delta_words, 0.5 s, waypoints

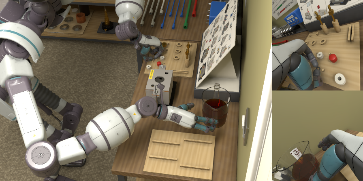R 180 1296 1170, 70 49 52, 60 0 -80, 116, tips 22 -11 153, 30 126 155, 6 126 154. L -13 1380 1650, 3 100 2, -88 3 -48, 0, tips 24 -43 133, 27 -72 135, 9 -54 93. Base. Camera 2238, -5 70 72, 100 7 0

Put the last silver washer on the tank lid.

R right 0 open 1t500500500i500501500m500500500 L up 8 tipaway 0t500498499i500502499m500501492 B500500500
